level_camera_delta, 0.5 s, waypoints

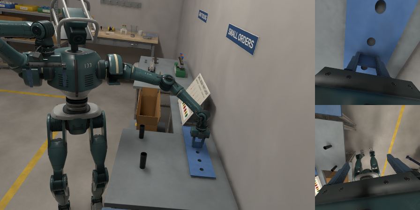R -395 384 868, 0 100 0, -94 0 -33, 110. L 346 834 1182, 0 100 -1, 100 0 0, 43. Base. Camera 1685, 5 44 90, 99 -12 0

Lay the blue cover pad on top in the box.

R499500500 L473400497500507500490 B500500500
